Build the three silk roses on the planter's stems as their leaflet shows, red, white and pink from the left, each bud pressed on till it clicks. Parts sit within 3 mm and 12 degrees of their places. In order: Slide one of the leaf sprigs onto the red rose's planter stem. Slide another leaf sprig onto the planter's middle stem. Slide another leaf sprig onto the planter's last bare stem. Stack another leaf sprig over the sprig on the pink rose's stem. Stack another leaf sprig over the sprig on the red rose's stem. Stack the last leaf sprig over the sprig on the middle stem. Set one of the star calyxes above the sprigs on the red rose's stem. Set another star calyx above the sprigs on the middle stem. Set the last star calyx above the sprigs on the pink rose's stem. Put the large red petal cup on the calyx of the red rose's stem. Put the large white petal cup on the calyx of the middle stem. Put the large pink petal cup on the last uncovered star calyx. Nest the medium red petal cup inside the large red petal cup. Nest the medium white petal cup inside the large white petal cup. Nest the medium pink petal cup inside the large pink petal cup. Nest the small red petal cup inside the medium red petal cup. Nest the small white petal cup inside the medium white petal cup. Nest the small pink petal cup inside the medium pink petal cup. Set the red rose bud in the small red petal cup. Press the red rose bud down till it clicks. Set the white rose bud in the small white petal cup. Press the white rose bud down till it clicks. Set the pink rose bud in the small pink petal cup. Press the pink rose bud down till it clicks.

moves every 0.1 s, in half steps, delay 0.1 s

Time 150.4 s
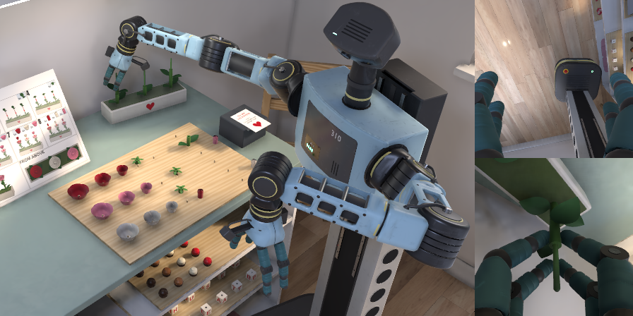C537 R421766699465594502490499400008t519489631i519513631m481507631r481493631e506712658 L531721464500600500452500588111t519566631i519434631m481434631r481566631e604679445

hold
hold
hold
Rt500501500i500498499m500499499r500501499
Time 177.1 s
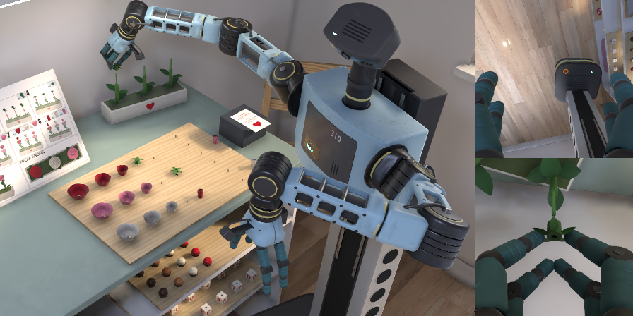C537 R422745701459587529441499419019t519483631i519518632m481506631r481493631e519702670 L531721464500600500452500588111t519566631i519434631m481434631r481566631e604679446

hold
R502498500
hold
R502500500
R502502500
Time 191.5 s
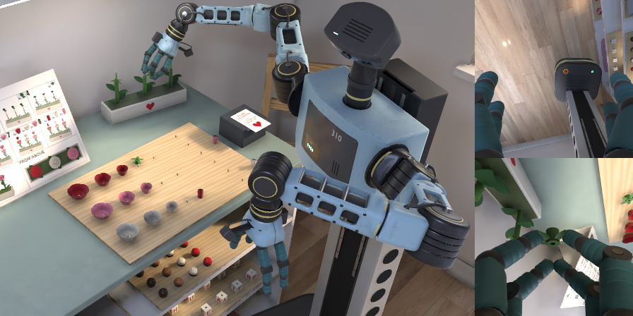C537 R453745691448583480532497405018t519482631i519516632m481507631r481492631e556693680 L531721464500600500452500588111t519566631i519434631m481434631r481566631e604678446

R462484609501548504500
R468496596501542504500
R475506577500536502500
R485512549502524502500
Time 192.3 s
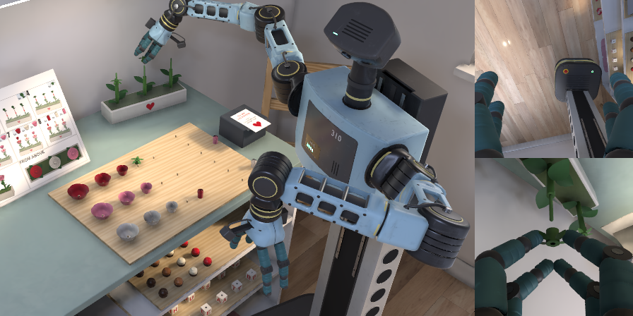C537 R445745713442582498499497400018t519482631i519516632m481507631r481492631e545694679 L531721464500600500452500588111t519566631i519434631m481434631r481566631e604679446

hold
R504502499
R504506499
R504510499500502502500
R504514499
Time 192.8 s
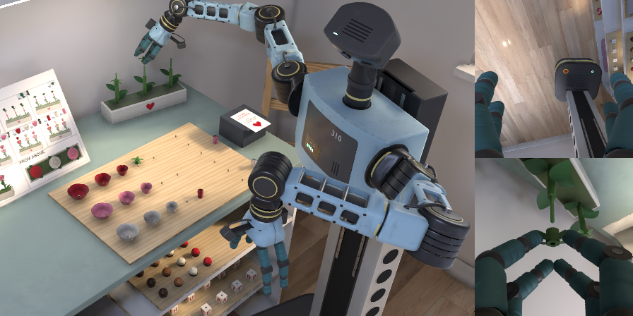C537 R445746714442582498499498400018t519482631i519516632m481507631r481492631e545695679 L531721464500600500452500588111t519566631i519434631m481434631r481566631e604679446

R504516499
R504514499
R504510497
R504506497
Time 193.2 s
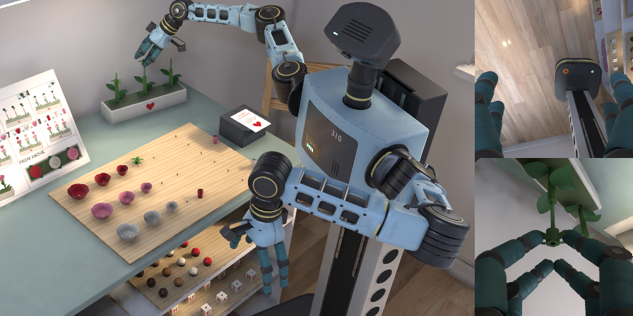C537 R445749714442581499499498400018t519482631i519516632m481507631r481492631e545695679 L531721464500600500452500588111t519566631i519434631m481434631r481566631e604679446

hold
R502500500
R502498500
hold
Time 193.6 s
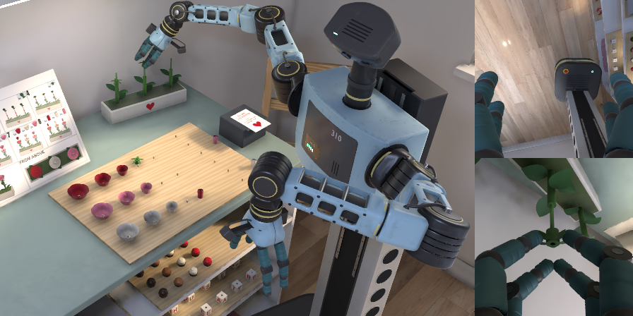C537 R445750713442581499498498400018t519482631i519516632m481507631r481492631e545695679 L531721464500600500452500588111t519566631i519434631m481434631r481566631e604679446

hold
hold
R504502499
R504510499
R502520500
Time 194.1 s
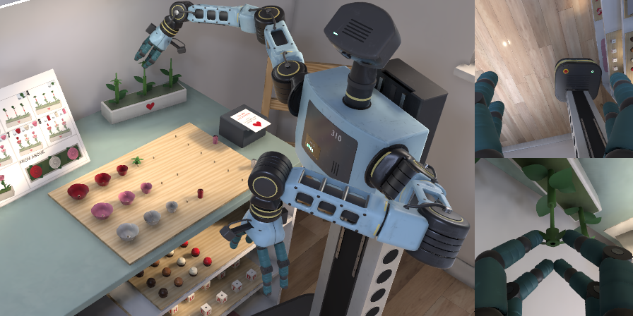C537 R445750713442581499499498400018t519482631i519516632m481507631r481492631e545695679 L531721464500600500452500588111t519566631i519434631m481434631r481566631e604679446

R502530500
R502536500
R502538500
R504530497
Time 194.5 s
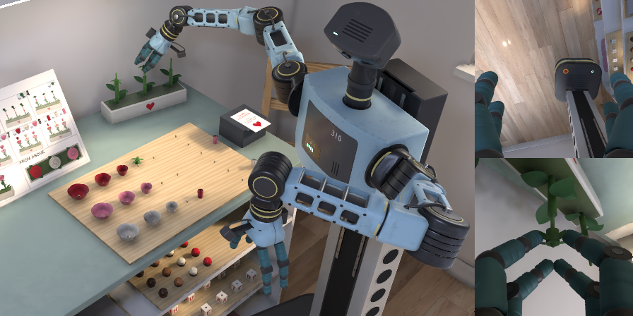C537 R445755714442581499499498400018t519482631i519516632m481507631r481492631e544697679 L531721464500600500452500588111t519566631i519434631m481434631r481566631e604679446

R504522497
R504512497
hold
hold
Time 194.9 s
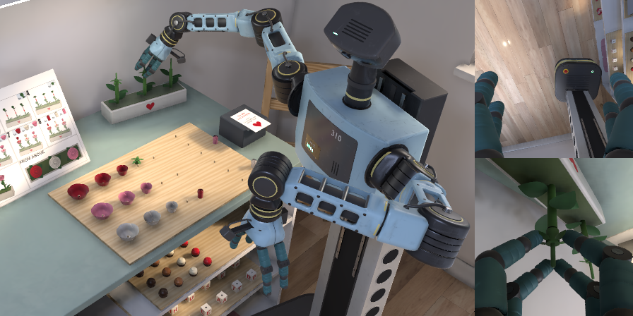C537 R445759713442581499499498400018t519482631i519516632m481507631r481492631e544697679 L531721464500600500452500588111t519566631i519434631m481434631r481566631e604679446

hold
Ri500498500r500501500
Rt500501500i500499500m500499500
Rt500499500i500501500m500501500r500499500
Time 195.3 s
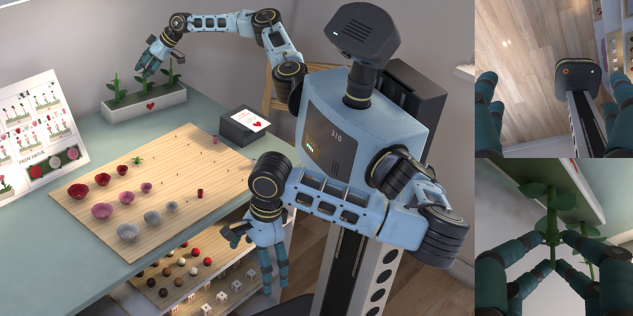C537 R445759713442581499499498400019t519482631i519517632m481507631r481492631e543697679 L531721464500600500452500588111t519566631i519434631m481434631r481566631e604679446

Rt500497500i500503500m500504500r500497500
Rt500494500i500505500m500506500r500494500
Rt500494500i500505499m500513500r500488500
Rt500499500i500503499r500489500
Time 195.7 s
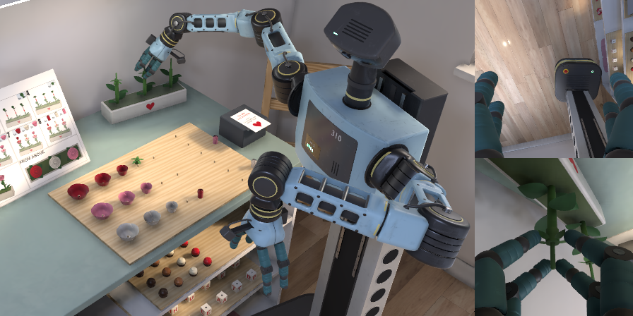C537 R445759713442581499499498400024t519478631i519519632m481510631r481490631e543697679 L531721464500600500452500588111t519566631i519434631m481434631r481566631e604679446

Rt500502500m500508500
Rm500504500
hold
hold
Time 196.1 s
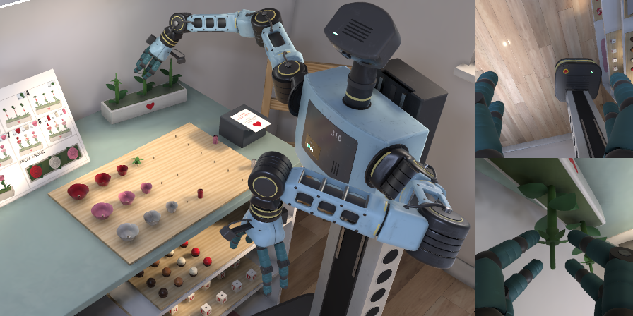C537 R445759713442581499499498400028t519478631i519522631m481521631r481479631e543697679 L531721464500600500452500588111t519566631i519434631m481434631r481566631e604679446

R502482500
R504464497
R504436489500496500500i500499500
R506418473500492500500e520480501
R506414445500484498500e524478500
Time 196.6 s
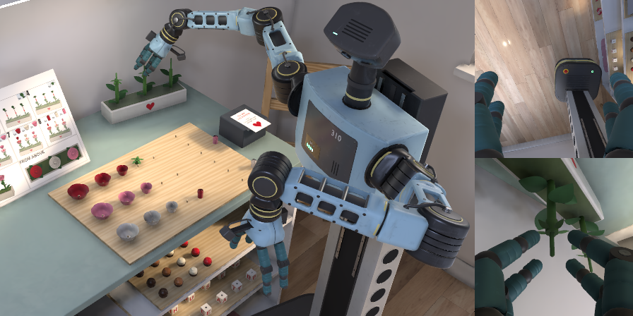C537 R445755713442581499499498400028t519478631i519522631m481521631r481479631e544696679 L531721464500600500452500588111t519566631i519434631m481434631r481566631e604679446

R508424416502476498500e529482502
R510442391502468498500e530478500
R512458375502464498500e526484500
R514472364499462496500
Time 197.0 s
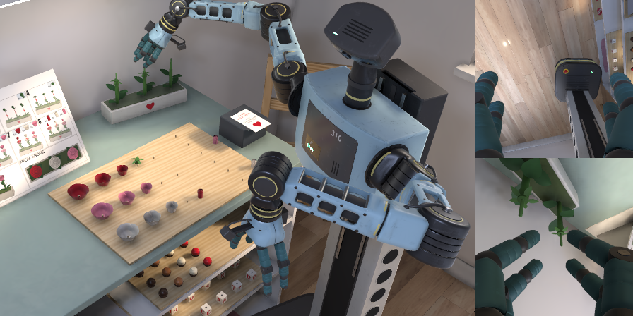C537 R446741699444582492513499401027t519478631i519521631m481521631r481479631e550691679 L531721464500600500452500588111t519566631i519434631m481434631r481566631e604679446

R514482360499460496500
R515496360499460496500
R515506360501460496500
R516522362501460496500
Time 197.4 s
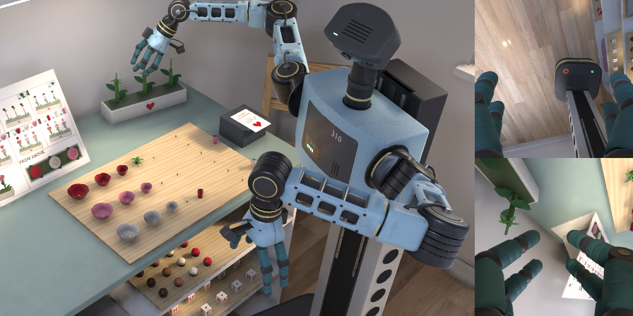C537 R447739679448583482531499405027t519478631i519521631m481521631r481479631e552689679 L531721464500600500452500588111t519566631i519434631m481434631r481566631e604679446

R514536366502458498500e482510501
R513552373500458498500e476518502
R513568383500460498500e464520499
R513584395501460496500e459520498
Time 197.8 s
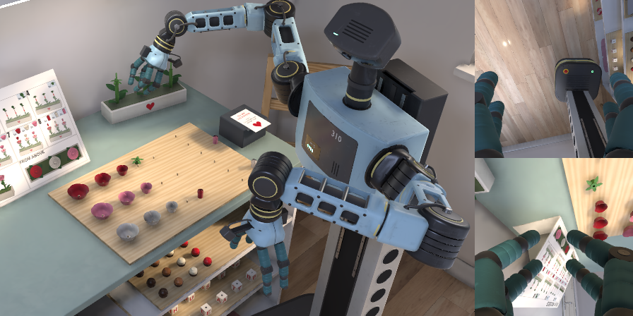C537 R449744656454585472552500414027t519478631i519521631m481521631r481479631e550690679 L531721464500600500452500588111t519566631i519434631m481434631r481566631e604679446

R513598409502460498500e451524495
R511610428502462498500
R510616444502464498500
R508612460504468497500
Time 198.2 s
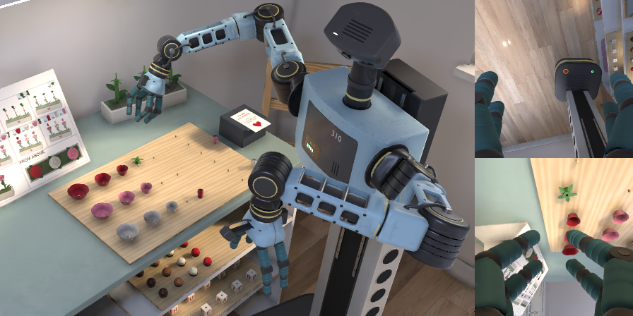C537 R450760640463586464570500428027t519478631i519521631m481521631r481479631e543694679 L531721464500600500452500588111t519566631i519434631m481434631r481566631e604679446

R506602475504474499500
R506576487502482500500
R505548493
R504522497
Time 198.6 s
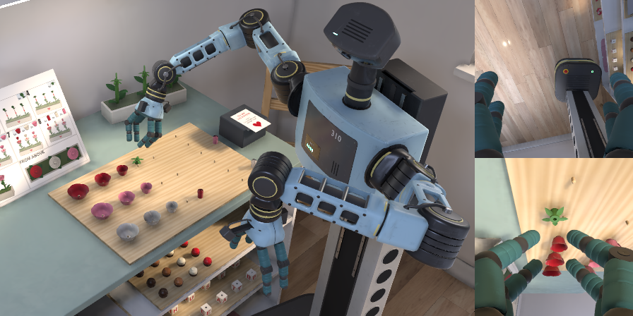C537 R451777635471586459581499441027t519478631i519521631m481521631r481479631e534698677 L531721464500600500452500588111t519566631i519434631m481434631r481566631e604679446

R504508499
hold
hold
hold
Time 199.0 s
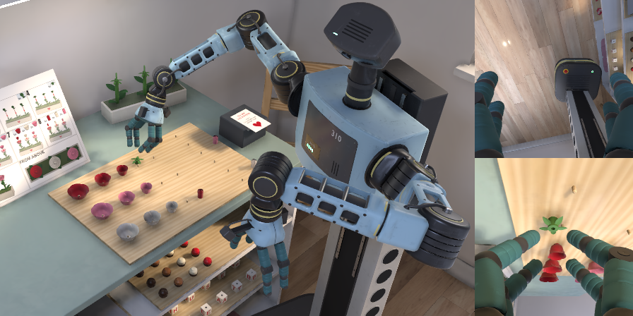C537 R451781634471586459581499442027t519478631i519521631m481521631r481479631e533698677 L531721464500600500452500588111t519566631i519434631m481434631r481566631e604679446

R499504494
R494512489
R491522483500498502500
R487530480
R489534481
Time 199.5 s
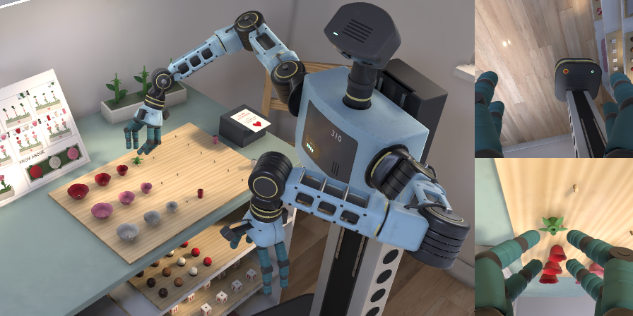C537 R450783633471586459582500442027t519478631i519521631m481521631r481479631e530700675 L531721464500600500452500588111t519566631i519434631m481434631r481566631e604679446

R494532487
R499524492
R501516496
R502508500
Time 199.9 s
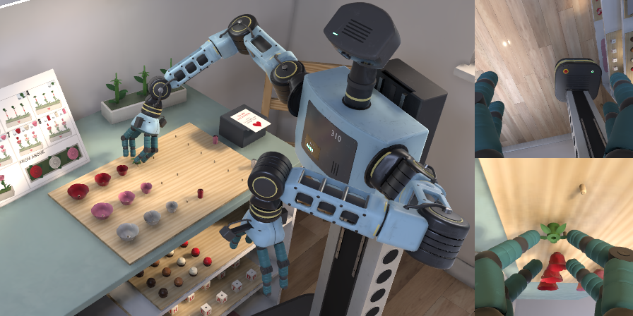C537 R449788630471586459582500443027t519478631i519521631m481521631r481479631e527702674 L531721464500600500452500588111t519566631i519434631m481434631r481566631e604679446

hold
hold
hold
Rt500506500i500495500m500495500r500505500
hold
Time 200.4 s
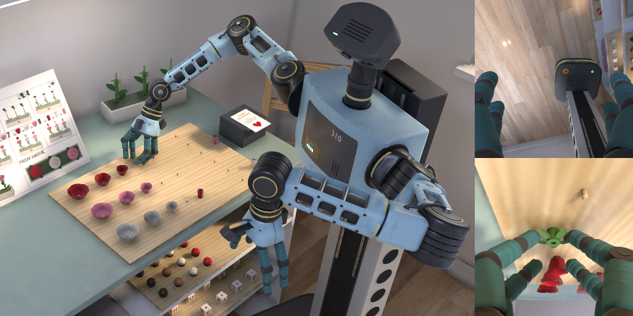C537 R449789630471586459582500443026t519478631i519521631m481521631r481479631e527702674 L531721464500600500452500588111t519566631i519434631m481434631r481566631e604679446

Rt500506500m500495500
Rt500501500i500501500m500495500r500505500
Rm500495500r500505500
Rm500495500r500505500
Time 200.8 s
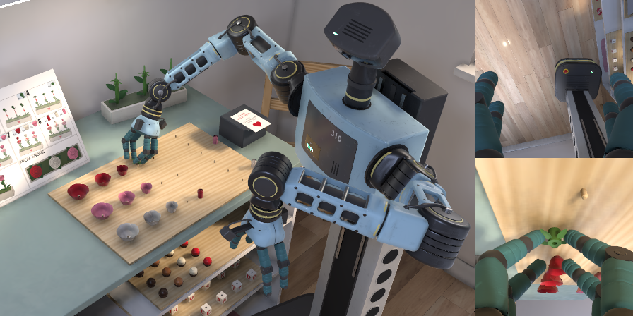C537 R449789630471586459582500443019t519483632i519519631m481516631r481484631e527702674 L531721464500600500452500588111t519566631i519434631m481434631r481566631e604679446

Ri500499500m500495500r500505500
Rm500495500r500505500
Rm500495500r500505500
Rm500495500r500505500
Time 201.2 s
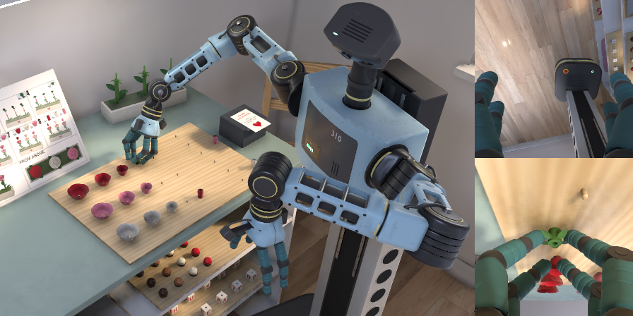C537 R449789630471586459582500443020t519483632i519519631m481509631r481491631e527702674 L531721464500600500452500588111t519566631i519434631m481434631r481566631e604679446

Rm500495500r500505500
Rt500503499i500498499m500499499r500500499
Rt500504499i500497499m500499499r500501499
hold
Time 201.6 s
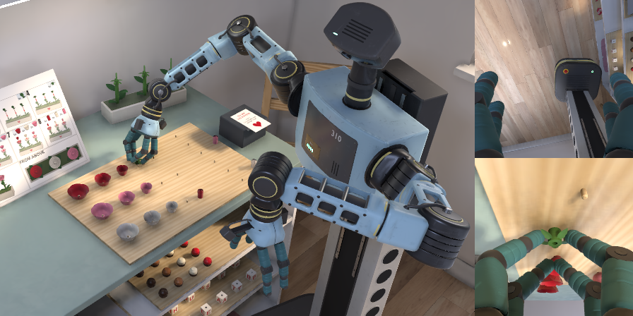C537 R449789630471586459582500443019t519484631i519519631m481507631r481493631e527702674 L531721464500600500452500588111t519566631i519434631m481434631r481566631e604679446

hold
R502490500
R502480500
R503462504500502500500
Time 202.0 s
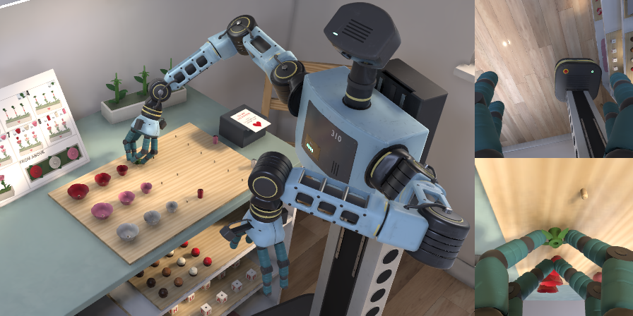C537 R449789630471586459582500443018t519485631i519519631m481507631r481493631e527702674 L531721464500600500452500588111t519566631i519434631m481434631r481566631e604679446

R504446512500504500500
R509432531500512498500
R510422555500520500500e556478520
R514420581498526500500
